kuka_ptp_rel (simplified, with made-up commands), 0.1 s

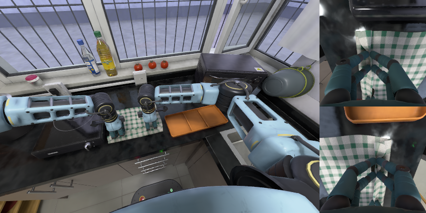R joints 78 25 -91 100 -102 85 75, 433 -43 37, 0 0 -100, -100 0 0, 0, tips 19 1 130, 19 15 131, -19 16 130, -19 1 129. L joints 103 34 -121 108 -86 65 70, 430 123 33, 0 0 -100, 100 0 0, 0, tips 19 0 131, 19 -15 131, -19 -11 132, -19 4 131. Torso joints 675. Base. Head -14 50. Camera 129 -18 551, 62 -16 -77, -24 -97 0

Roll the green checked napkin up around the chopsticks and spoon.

R: PTP_REL {A1 -0.05, A2 -0.02, A3 -0.03, A4 -0.08, A5 -0.04, A6 -0.05, A7 -0.05}
